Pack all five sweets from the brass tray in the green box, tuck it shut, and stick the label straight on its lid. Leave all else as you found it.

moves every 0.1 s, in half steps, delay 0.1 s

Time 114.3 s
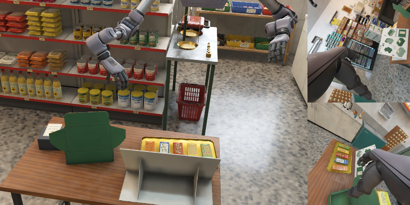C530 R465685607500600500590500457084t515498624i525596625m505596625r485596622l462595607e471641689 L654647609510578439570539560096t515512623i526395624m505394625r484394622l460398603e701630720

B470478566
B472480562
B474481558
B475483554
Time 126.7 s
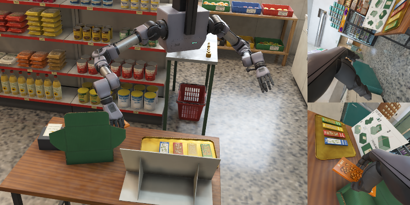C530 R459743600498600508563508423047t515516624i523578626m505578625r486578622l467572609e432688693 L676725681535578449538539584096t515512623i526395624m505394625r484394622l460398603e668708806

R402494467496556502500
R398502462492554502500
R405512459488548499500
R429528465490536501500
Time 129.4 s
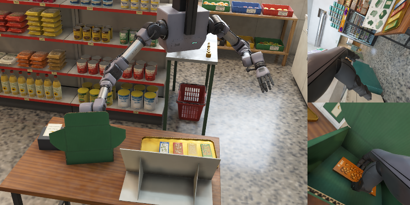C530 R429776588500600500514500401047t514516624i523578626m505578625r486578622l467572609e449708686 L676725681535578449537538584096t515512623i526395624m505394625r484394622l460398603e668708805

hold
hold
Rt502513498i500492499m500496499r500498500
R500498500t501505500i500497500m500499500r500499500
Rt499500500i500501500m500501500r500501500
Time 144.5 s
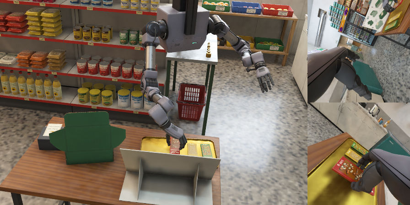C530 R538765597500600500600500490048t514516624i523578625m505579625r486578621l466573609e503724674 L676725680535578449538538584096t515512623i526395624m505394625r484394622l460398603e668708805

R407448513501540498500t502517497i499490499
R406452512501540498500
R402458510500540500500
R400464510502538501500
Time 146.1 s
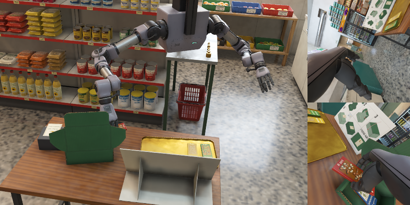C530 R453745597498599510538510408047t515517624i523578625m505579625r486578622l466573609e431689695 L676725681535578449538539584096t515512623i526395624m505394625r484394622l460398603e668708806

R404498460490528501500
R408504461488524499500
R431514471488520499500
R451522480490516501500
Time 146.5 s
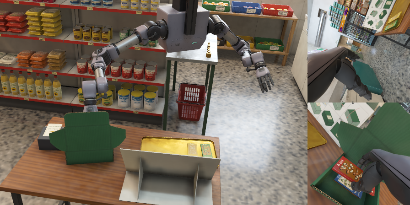C530 R434745589500600503519503402047t515517624i523578625m505579625r486578622l466573609e432688693 L676725680535578449537539584096t515512623i526395624m505394625r484394622l460398603e668708806

R478518490
hold
hold
R500500500
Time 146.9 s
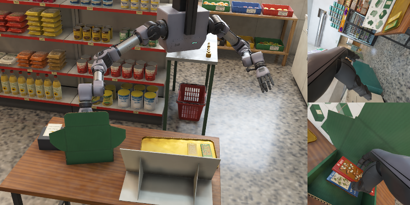C530 R429748587500600500514500401047t515517624i523578625m505579625r486578622l466573609e434692692 L676725681535578449537538584096t515512623i526395624m505394625r484394622l460398603e668708805

R500504500
R500522500
R502544501
R502568501
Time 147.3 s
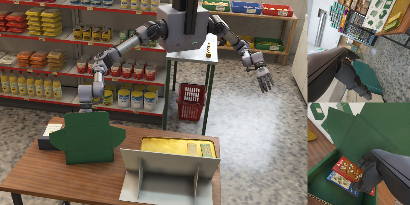C530 R429751587500600500515500401047t515517624i523578625m505579625r486578622l466573609e435693692 L676725680535578449537538584096t515512623i526395624m505394625r484394622l460398603e668708805

R500580500
R500574500
R501558498
R500538500
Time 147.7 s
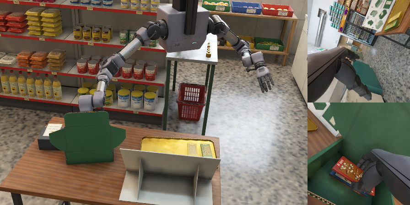C530 R429766587500600500515500401047t515517624i523578625m505579625r486578622l466573609e443703689 L676725681535578449537538584096t515512623i526395624m505394625r484394622l460398603e668708805

R500524500
R500512500
hold
hold
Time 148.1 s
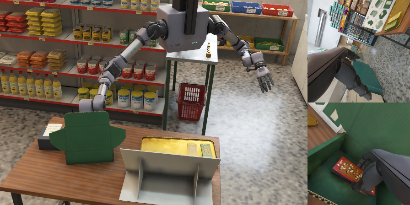C530 R429771587500600500515500401047t515517624i523578625m505579625r486578622l466573609e446706688 L676725681535578449537538584096t515512623i526395624m505394625r484394622l460398603e668708805

hold
Rt500509499i500495500m500497500r500499500
R498498499t500499500i500499500m500499500r500499500
R498496499i500501500m500501500r500501500l500501500
R500492500
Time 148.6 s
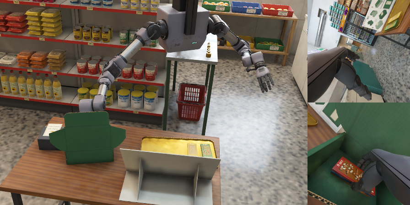C530 R429770587500600500514500401050t515515624i523579626m505579625r486578622l466573609e446706688 L676725681535578449537538584096t515512623i526395624m505394625r484394622l460398603e668708805

R500474500t500501500i500501500m500502500r500502500l500502500
R499452502t500499500i500502500r500502500l500502500
R501422503t500494500i500505500m500505500r500505500l499507500
R508408506t500491500i501508500m500508500r499508500l497513500
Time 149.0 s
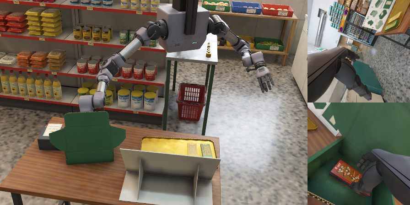C530 R429763587500600500514500401052t515514624i524581626m505581625r486580622l466576609e443704689 L676725681535578449538538584096t515512623i526395624m505394625r484394622l460398603e668708805

R536416514504492501500t500489500i501510500m500510500r499510500l497513499
R567440525509484501500t500489500i501510500m500511500r499511500l498510498
R591470533512478501500t500491500i501508500m500509500r499509500l498507498
R602490538510476499500m500504500
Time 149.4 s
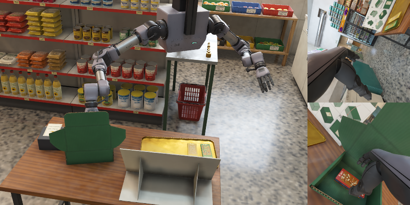C530 R439748591498600503522504402078t515501624i525593626m505594625r485593622l463591608e433691694 L676725680535578449537538584096t515512623i526395624m505394625r484394622l460398603e668708806

R606500536508474498500
R608502533506472499500
R608502526502472497500
R609500524501470496500
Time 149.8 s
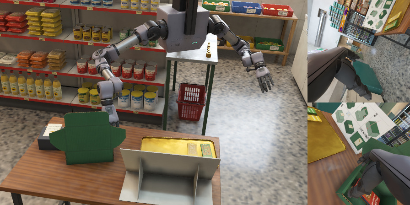C530 R460748599497600508540508409084t515497624i525596626m505597625r485596622l462594607e432691696 L676725681535578449537538584096t515512623i526395624m505394625r484394622l460398603e668708805

R608498518498470496500
R609498512495468497500
R611500506493468496500
R613500503494468494500
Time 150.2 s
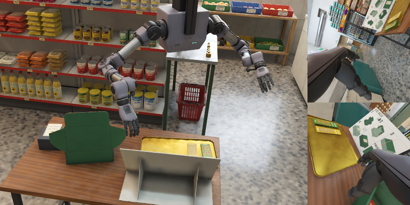C530 R483747602498600505559505419084t515497624i525596626m505597625r485596622l462594607e440705695 L676725681535578449537538584096t515512623i526395624m505394625r484394622l460398603e668708805

R613500500494468494500
R609502498495468497500
R611506495497466498500
R613510493498464499500
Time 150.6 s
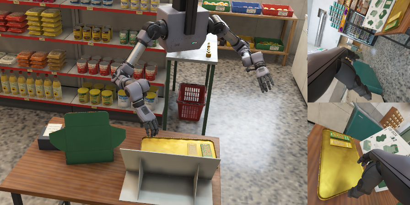C530 R506748602500600500576500435084t515497624i525596626m505597625r485596622l462594607e459720691 L676725681535578449537538584096t515512623i526395624m505394625r484394622l460398603e668708805

R608512492498464499500
R606516491498464499500
R605520490501466498500
R607522487503464499500
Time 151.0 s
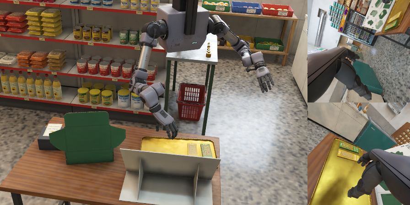C530 R529751600501600500590499457084t515497624i525596626m505597625r485596622l462594607e486728683 L676725681536578449537538584096t515512623i526395624m505394625r484394622l460398603e668708805

R608526485500462500500
R606532484499462502500
R599542484499464502500
R588546484497468501500
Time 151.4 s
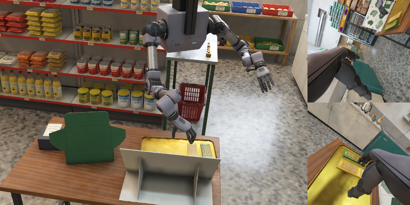C530 R551757597501600501599499483084t515497624i525596626m505597625r485596622l462594607e509725676 L676725681536578449537538584096t515512623i526395624m505394625r484394622l460398603e668708805

R560552489497478501500
R529552495
R508536498499498502500
hold
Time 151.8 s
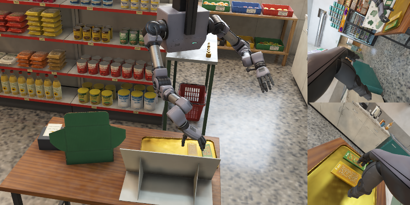C530 R562768595500600500600500496084t515497624i525596626m505597625r485596622l462594607e521718671 L676725681535578449537538584096t515512623i526395624m505394625r484394622l460398603e668708805

hold
R500500500
R499504502t500503500m500499500r500498500l500498501
R501514503500502500500t500506500i500496500m500495500r500495500l501495502
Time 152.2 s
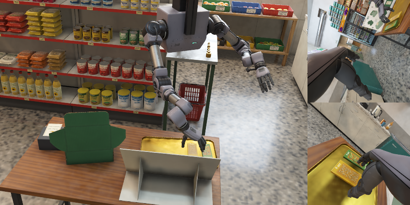C530 R562768595500600500600500497084t515497624i525596626m505596625r485596622l462594607e522718671 L676725681535578449537538584096t515512623i526395624m505394625r484394622l460398603e668708805

R501524503501504498500t500509500i499493500m500492500r501492500l502493502
R501528503t500510500i499490500m500490500r501490500l502491501
R499526502500502500500t500511500i499490500m500490500r501490500l502491500
R500524500t500511500i499490500m500489500r501490500l502491500
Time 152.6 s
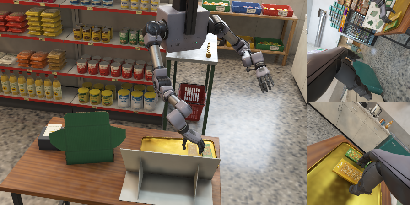C530 R563773595500600500600500495064t515508624i524587626m505587625r486586622l464583610e522718671 L676725681535578449537538584096t515512623i526395624m505394625r484394622l460398603e668708805

R500522500t500511500i499490500m500489500r501489500l501496500
R500514500t500504500i500497500m500499500r500495500l500498500
Rt501504499m500500499r500499500l500499500
Rt501509499i500499499m500499499
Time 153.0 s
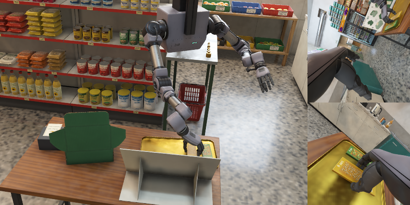C530 R563776595500600500600500494050t515514624i523579626m505579626r486578622l466577609e522718671 L676725680535578449538538584096t515512623i526395624m505394625r484394622l460398603e668708805

Rt501510499i500497499l500499500
Rt501512499i500494500m500495500l501497500
R499500502t501513499i500494500
R496482502t501514498i499493499m500494499
R489464502500502500500t501516498i499492499m500494499r500497500l500498500
R470452502500508500500t501517497i499491499m500493499
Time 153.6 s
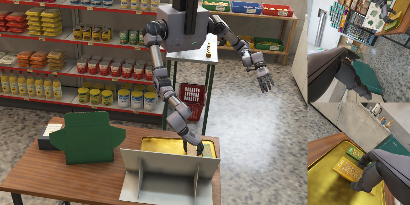C530 R562775596500600500600500495048t515516624i523579626m505579626r486579622l466574610e522719672 L676725681535578449537538584096t515512623i526395624m505394625r484394622l460398603e668708805

R449450505501516498500t501518497
R424454510501524498500r500497499
R407460513501530498500
R399466512501532498500
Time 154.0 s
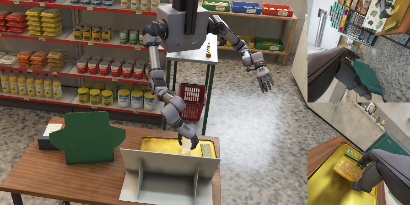C530 R552765597501600500599499484047t515517624i523579626m505579626r486578622l467573610e513724676 L676725680535578449538539584096t515512623i526395624m505394625r484394622l460398603e668708805

R394468512501532498500
R391470512500532500500
R394474512500532500500
R392474510500532500500
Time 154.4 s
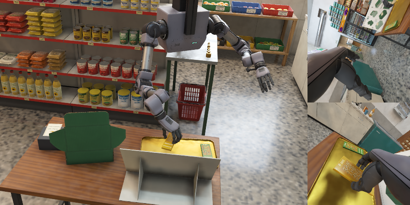C530 R531758599501600499592499461047t515517624i523579626m505579626r487577621l467573610e491729683 L676725680535578449538539584096t515512623i526395624m505394625r484394622l460398603e668708806

R391474509500532500500
R392474508499532502500
R392476508501530503500
R396478505503530502500
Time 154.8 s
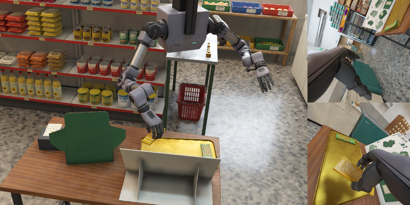C530 R508753601500600499581499441047t515517624i523579626m505579626r487577621l467573610e466724690 L676725680535578449538539584096t515512623i526395624m505394625r484394622l460398603e668708806

R394480504505530503500
R389482501505532503500
R390484497507532504500
R391488490507532504500m500492498
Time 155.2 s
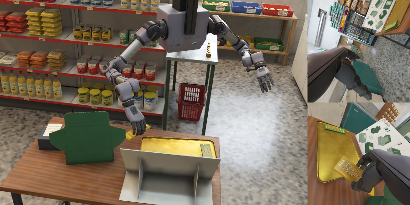C530 R486748602498600502566502425047t515517624i523579626m505579626r487577621l467573610e443708695 L676725681535578449538539584096t515512623i526395624m505394625r484394622l460398603e668708806

R393490484505534503500
R392492479503534502500
R391494473502534501500
R393494470499532502500
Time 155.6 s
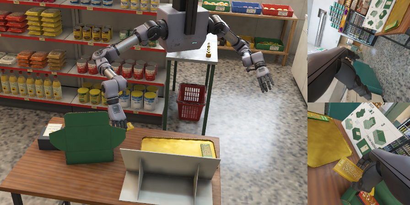C530 R463746600497600506546507411047t515517624i523579626m505579626r487577621l467573610e431690696 L676725681535578449538539584096t515512623i526395624m505394625r484394622l460398603e668708806

R393494465496530502500
R397496463493528500500
R406500464491524499500
R422510470491520499500
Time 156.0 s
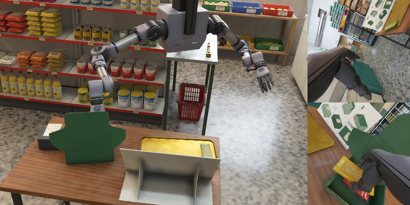C530 R441745593499600505525505403047t515517624i523579626m505579626r487577621l467573610e430686695 L676725681535578449537539584096t515512623i526395624m505394625r484394622l460398603e668708806

R448520477494514498500
R474518488496508499500
hold
hold
